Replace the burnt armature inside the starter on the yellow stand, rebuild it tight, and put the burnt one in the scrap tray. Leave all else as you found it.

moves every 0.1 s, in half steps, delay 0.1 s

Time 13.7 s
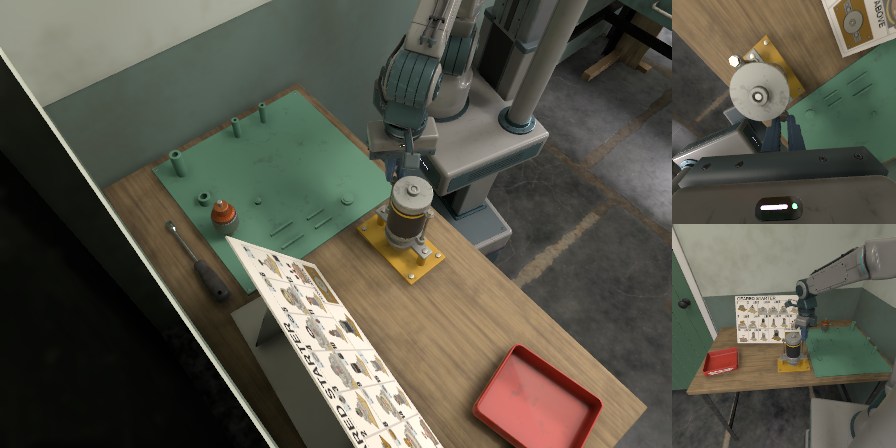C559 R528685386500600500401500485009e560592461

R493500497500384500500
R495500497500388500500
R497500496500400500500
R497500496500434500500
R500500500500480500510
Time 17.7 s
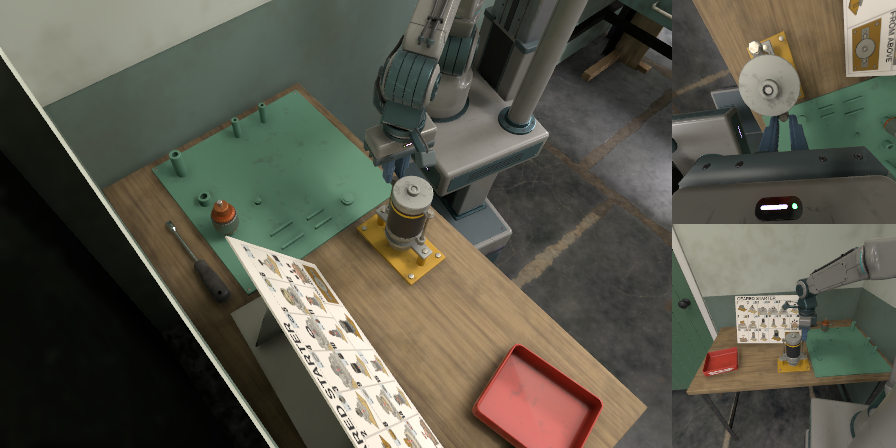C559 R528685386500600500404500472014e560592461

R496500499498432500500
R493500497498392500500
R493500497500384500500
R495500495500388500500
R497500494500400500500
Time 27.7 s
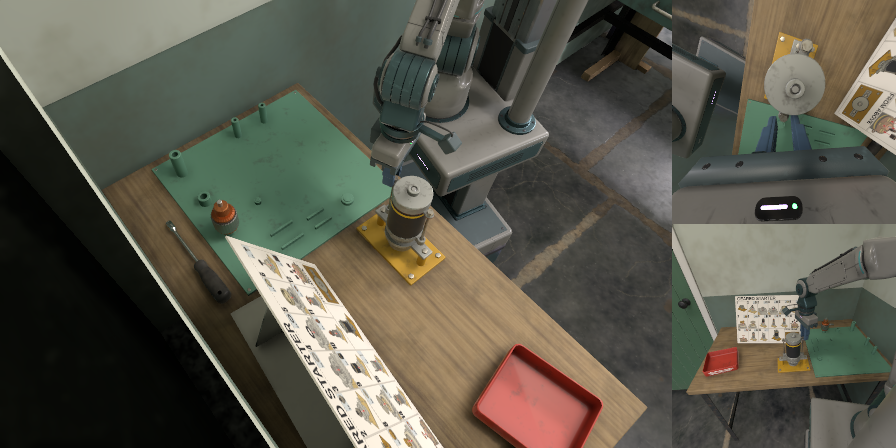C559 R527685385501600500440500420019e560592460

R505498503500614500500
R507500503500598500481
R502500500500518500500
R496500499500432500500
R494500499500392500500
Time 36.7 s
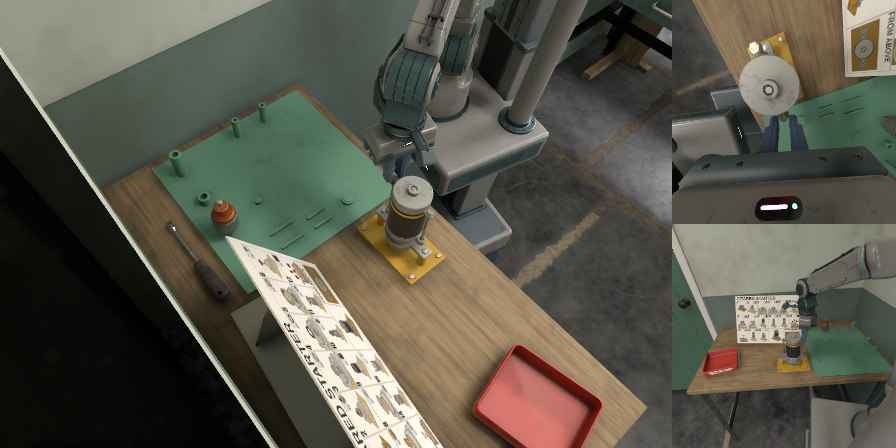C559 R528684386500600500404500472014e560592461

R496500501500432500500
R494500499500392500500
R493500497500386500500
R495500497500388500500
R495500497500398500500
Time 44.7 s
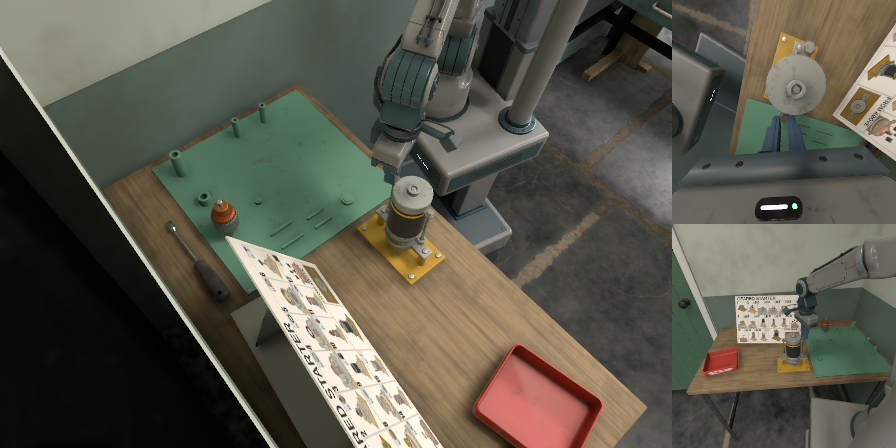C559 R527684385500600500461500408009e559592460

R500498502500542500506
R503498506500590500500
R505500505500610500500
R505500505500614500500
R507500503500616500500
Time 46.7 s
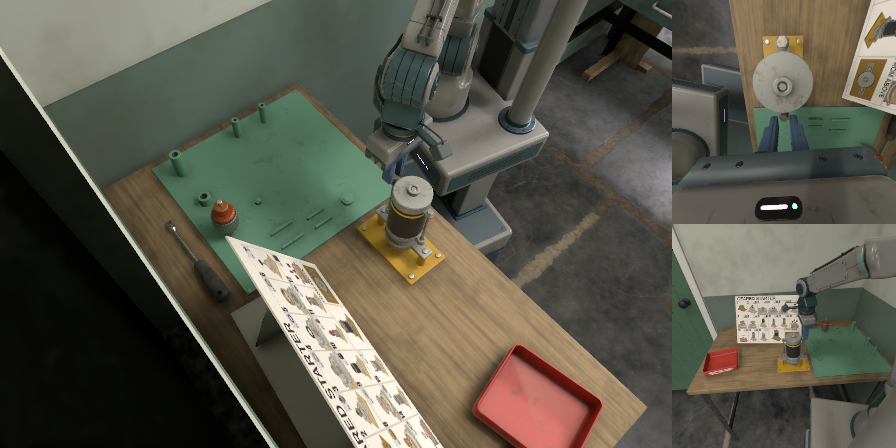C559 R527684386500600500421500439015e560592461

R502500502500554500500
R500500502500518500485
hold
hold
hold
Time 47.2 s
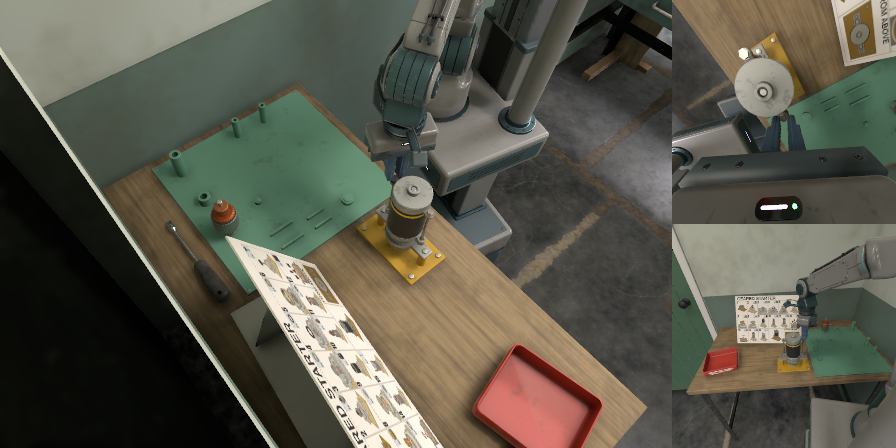C559 R528684386500600500403500476009e560592461

R500498500500494500500
R498498498500462500500
R495498497498426500500
R495498497498410500500
R495496497500408500500
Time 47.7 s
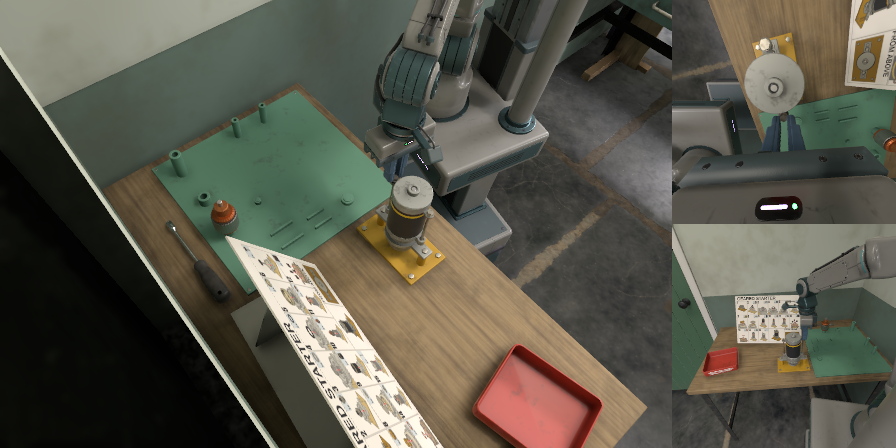C559 R527684386500600500418500442009e560592461

R497496496500408500500
R497498496500416500500
R500500498500448500500
R500500500500480500500
hold
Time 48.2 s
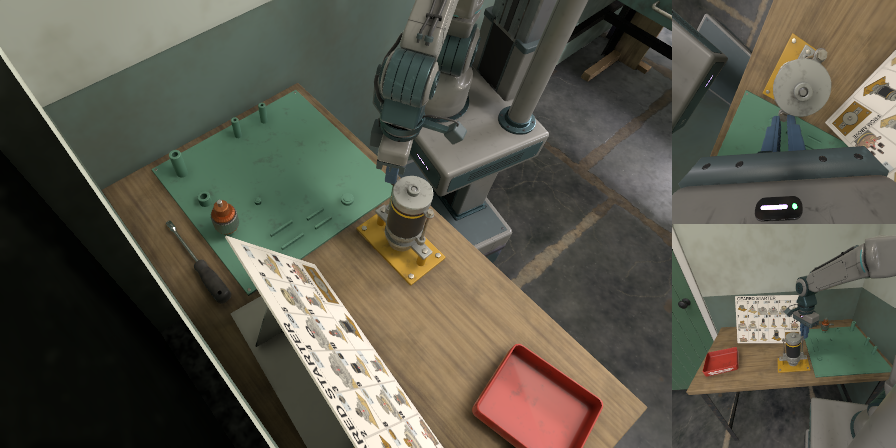C559 R527683385500600500472500404009e559592461

hold
R500486500
R500468500
R500444500
R500426500
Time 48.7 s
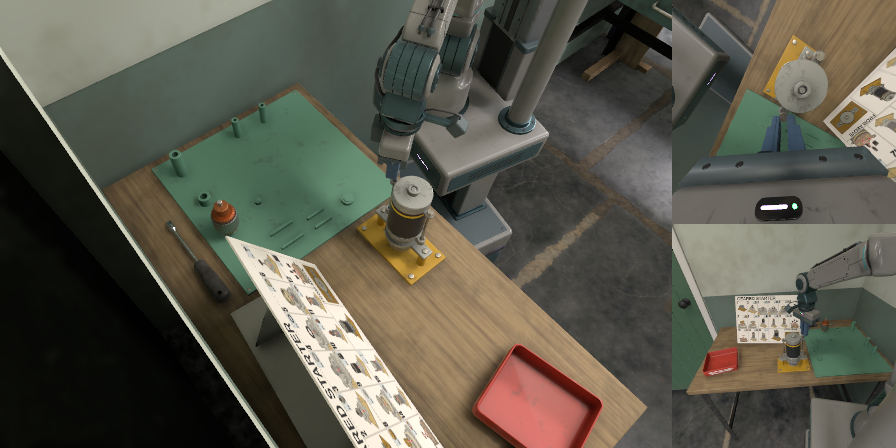C559 R527678385500600500472500404009e559592462

R500416500
R498414500
R498424502
R495440507502502500500
R481468523502504500500
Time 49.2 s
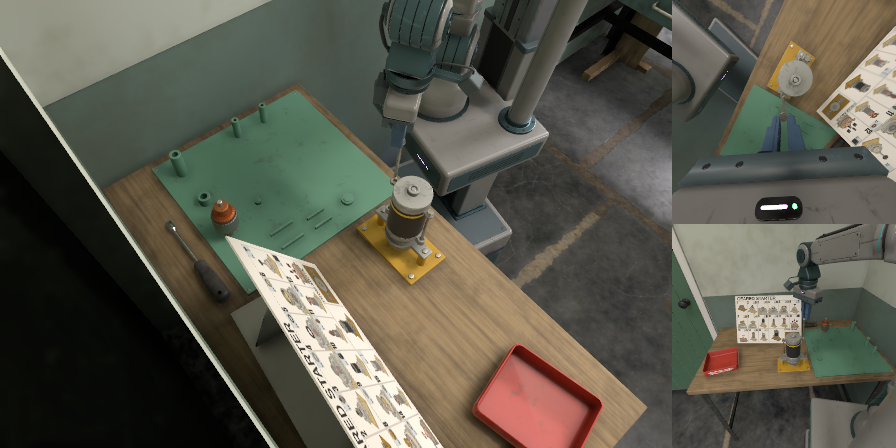C559 R527657385500600500472500404009e561591466

R463496540500506500500
R448512560500510500500
R436520572500514500500
R430524577500518500500
R431524579500518500500
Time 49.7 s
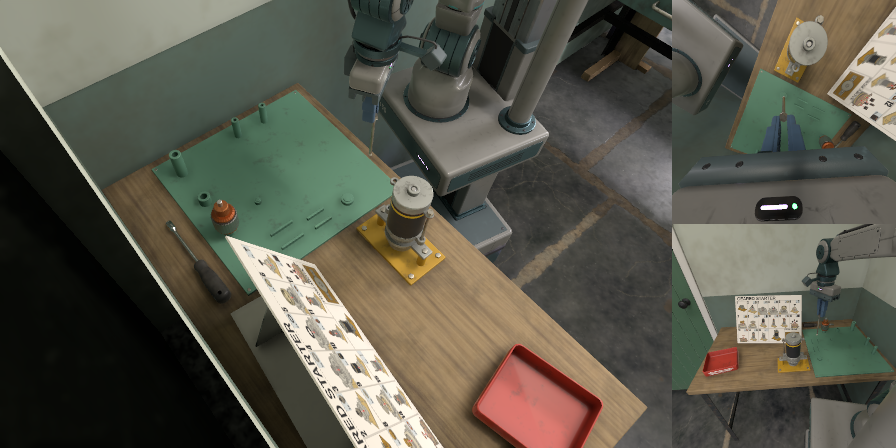C559 R514658400501600500463500407009e562590472

R431522579500520502500
R431524581500522502500
R431524579502522500500
R431522579502522500500
R431524579500522502500
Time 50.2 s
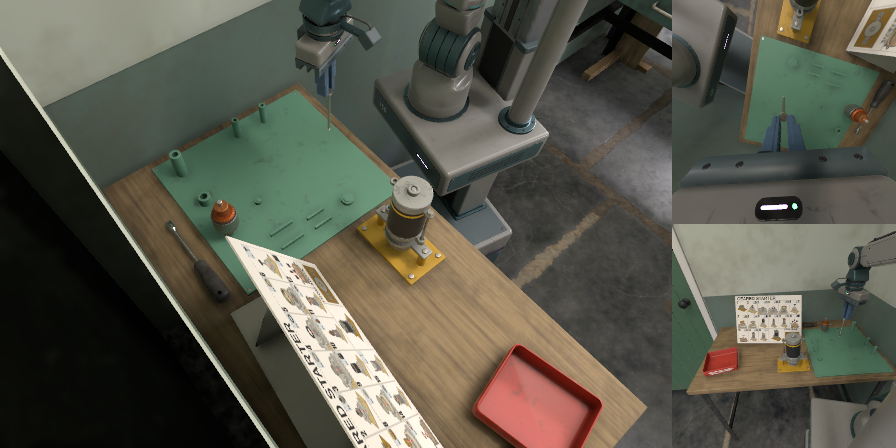C559 R495664421501600500445500416009e562590476

R431524579500522502500
R431524579500522500500
R428524577500522500500
R429522579500520500500
R431522579502518502500e462508473
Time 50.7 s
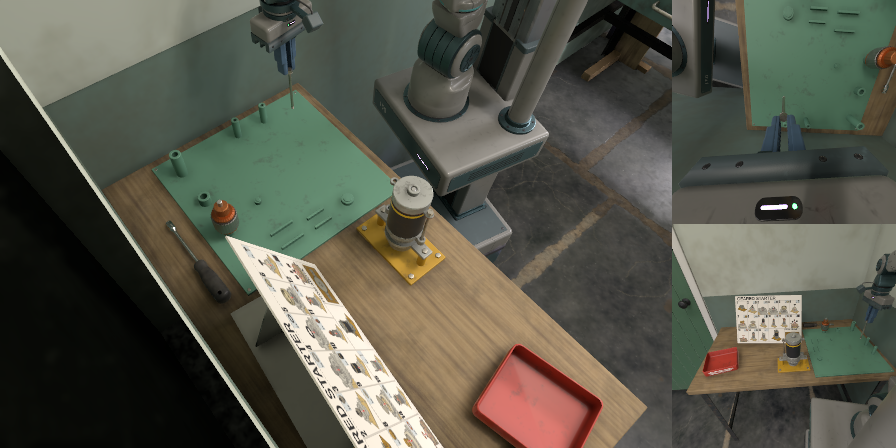C559 R476671443501600500429500429009e557591474

R436524574502516502500
R443526563500512502500
R457532549500508500500
R474536530500504500500
R488532514
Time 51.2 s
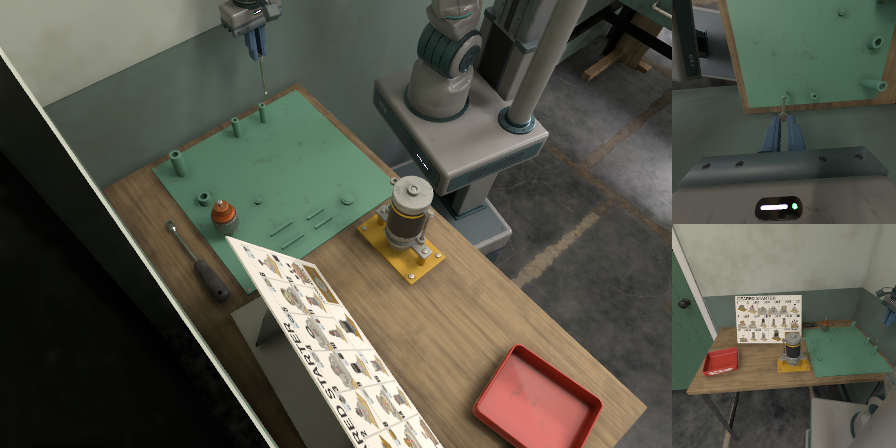C559 R461679460501600500422501438009e545593467

R497526505
R498520500
R500514500
R500508500
R500504500
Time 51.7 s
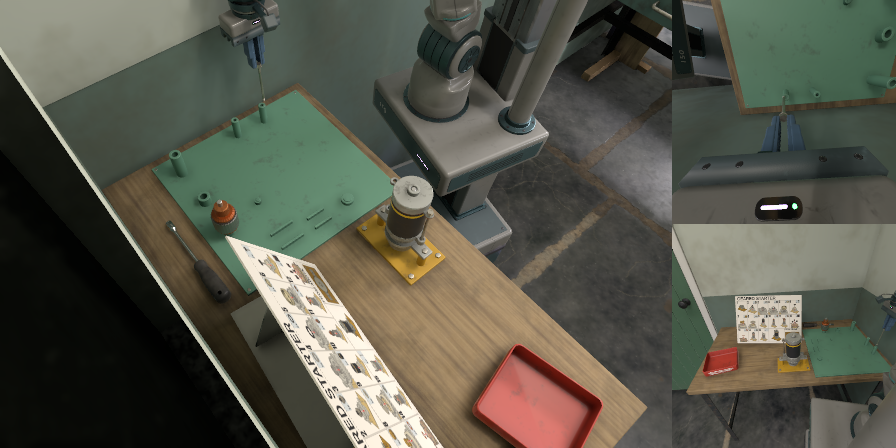C559 R460684461500600500421500438009e542594465

R500502500
hold
R500500500
hold
R498502500
R494508501
R488516502
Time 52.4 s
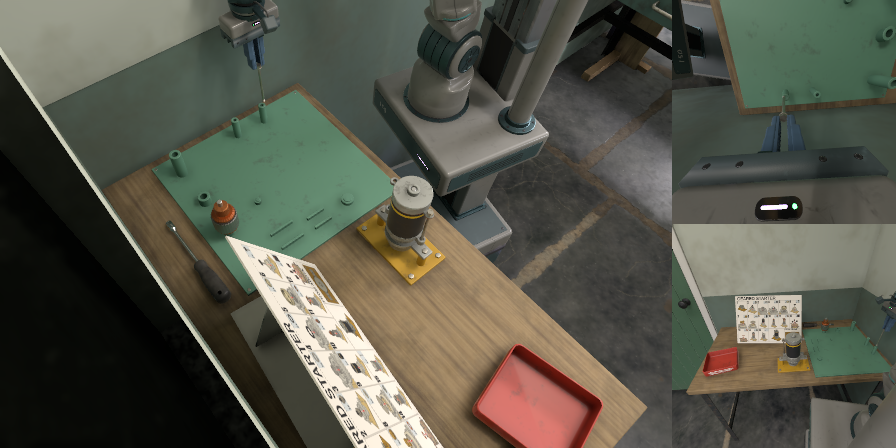C559 R459685461500600500421500438009e542594465

R492520501
R496524501
R500536500
R500548500
R500550500
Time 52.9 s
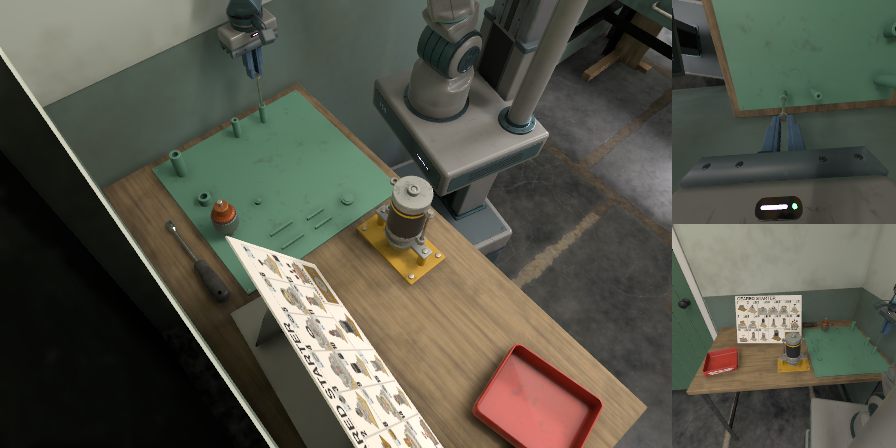C559 R458693461500600500421500438009e538596462

R502544500
R502532500
R500520500
R500510500
hold
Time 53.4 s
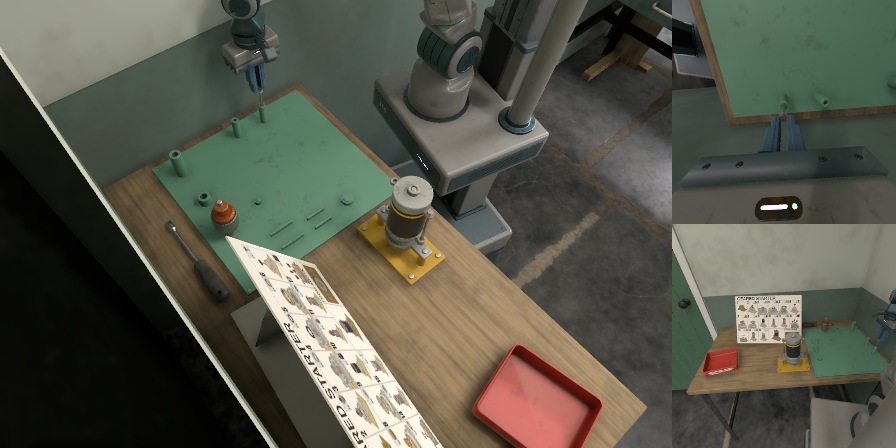C559 R458702461500600500421500438009e534598460

hold
R500502500500500500515
hold
hold
hold
R502486498
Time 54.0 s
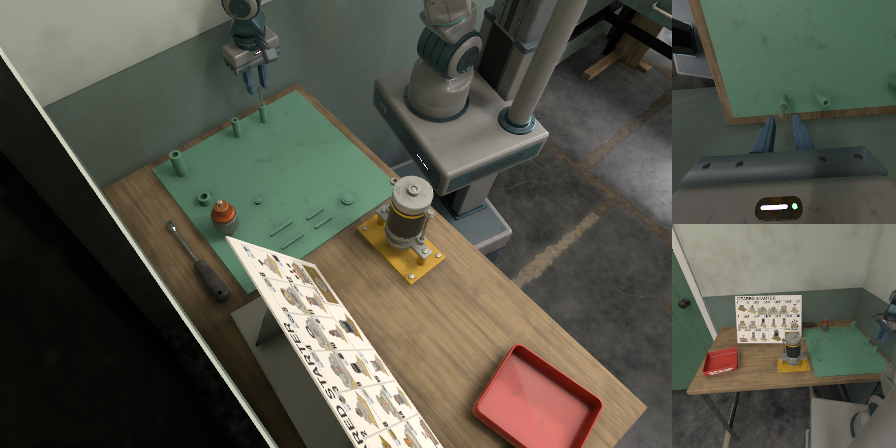C559 R458703461500600500421500438024e534598460

R503462495
R515448482500502500500
R537450460500504500500
R554454442500506500500
R567458430500510500500
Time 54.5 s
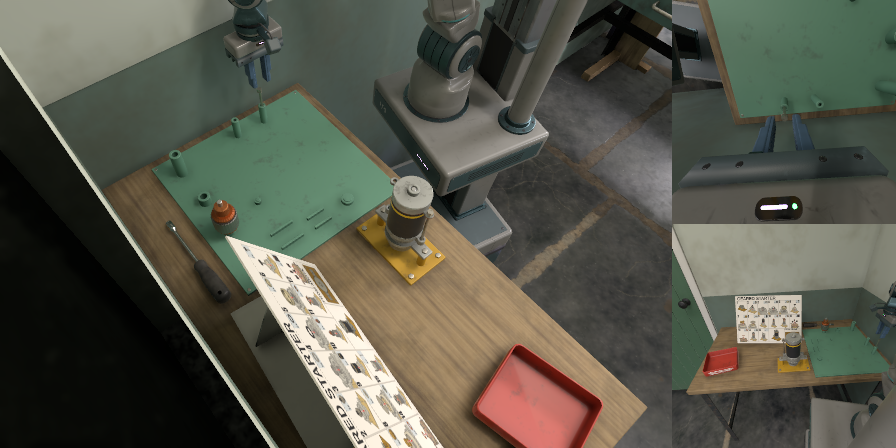C559 R462693457500600500421500439024e541595463

R570460423500512500500
R570460423500512498500
R570462423500512498500
R572464423500514498500
R571468421500514500500
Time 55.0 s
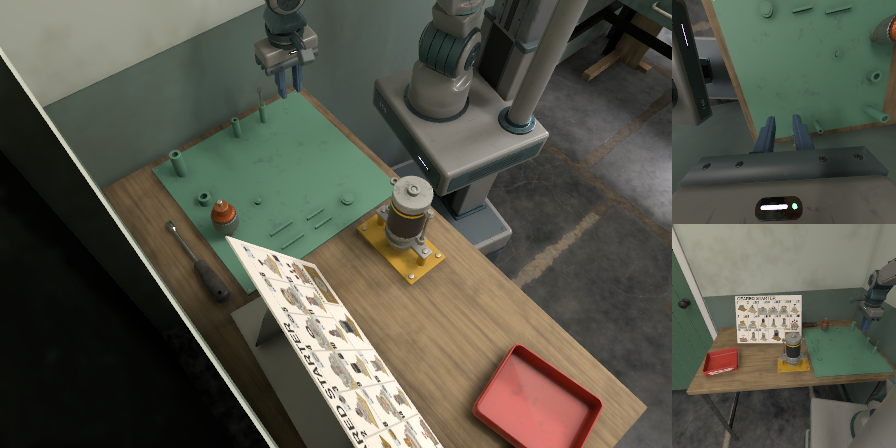C559 R481682436500600500415500448024e555591471

R571472421500516500500
R573476419500516498500
R571480419500516498500
R571484419500516500497
R573488417498516500500
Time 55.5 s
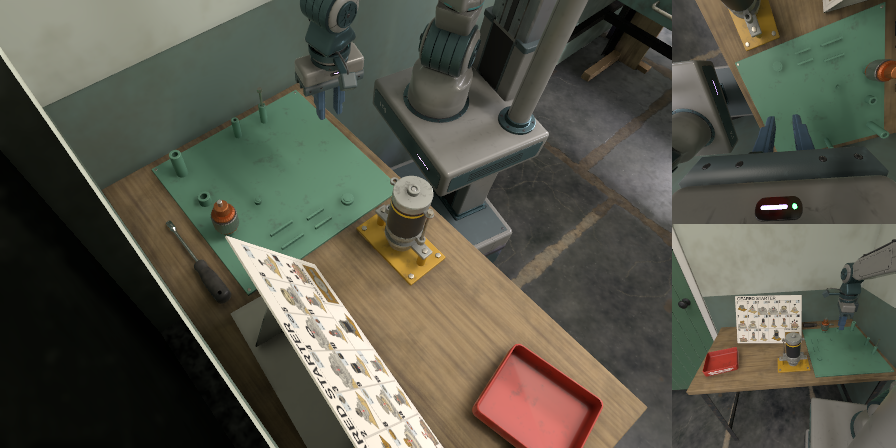C559 R500675414500600501408500461024e560591474

R573492417498516498500
R573496417500514498500
R573498417500514500500
R572500415498514500500
R572500415498512500496
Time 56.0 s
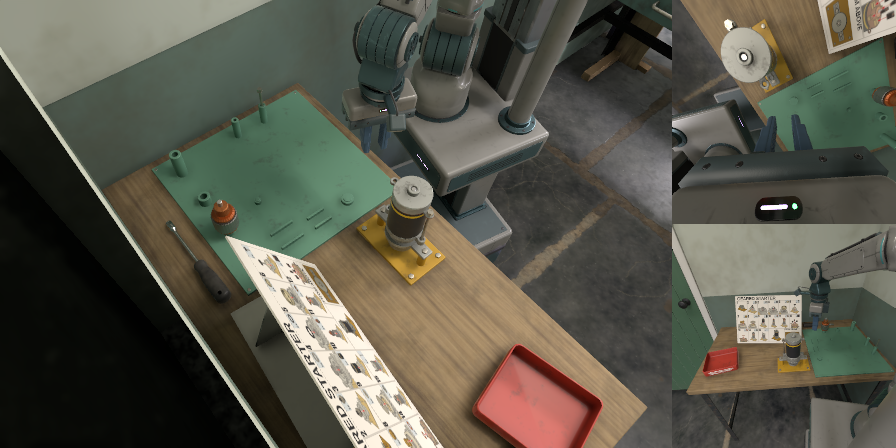C559 R520673391500600501403500475021e561591466

R573502417500510498500
R569502421500510498500
R562502428498508500500e511512448
R546508445498506500500
R530520467
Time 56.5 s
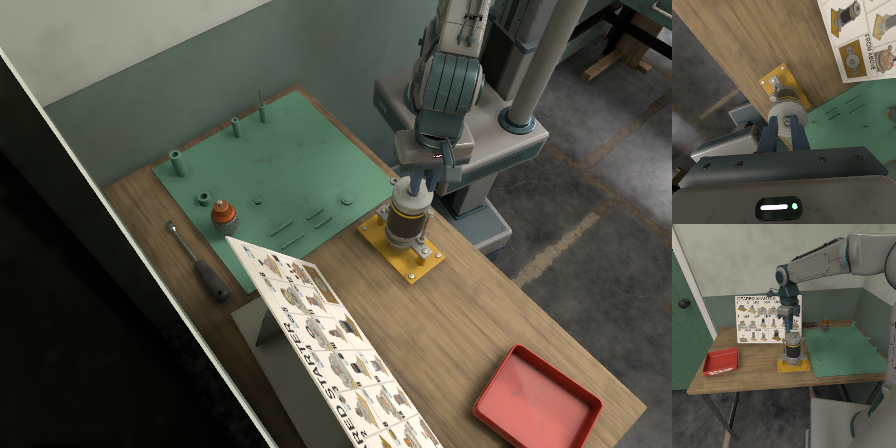C559 R539673369500600500401500485017e561594452

R512532484
R503540495
R500538500
R498528502
R500518502
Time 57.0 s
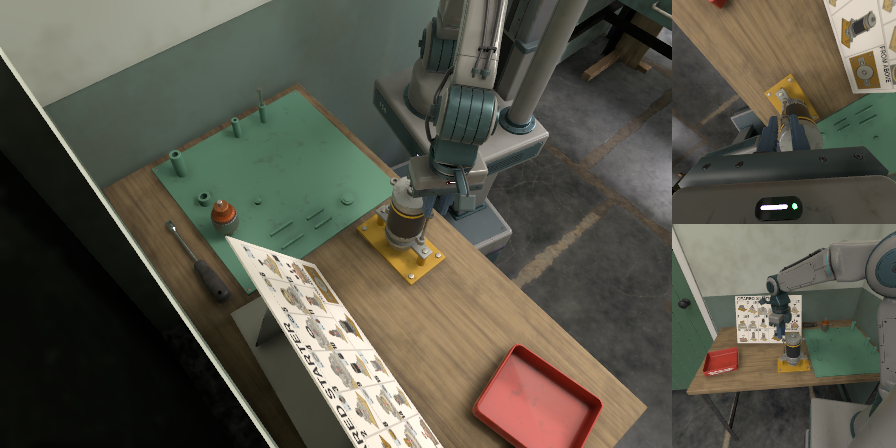C559 R543682364500600500401500486017e562596447

R500512500
R500508500
hold
R500502500
hold
